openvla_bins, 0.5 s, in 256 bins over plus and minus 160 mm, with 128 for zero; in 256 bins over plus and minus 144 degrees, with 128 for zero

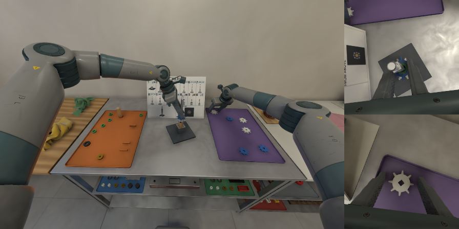R 331 -30 921, -6 43 90, 99 -10 11, 74. L 57 -2 670, 42 70 58, -2 65 -76, 25. Base. Head 1 40. Camera 588, 0 -77 -64

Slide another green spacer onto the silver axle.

129 128 128 128 128 128 104 124 127 128 128 128 128 84 128 128 128 128 128
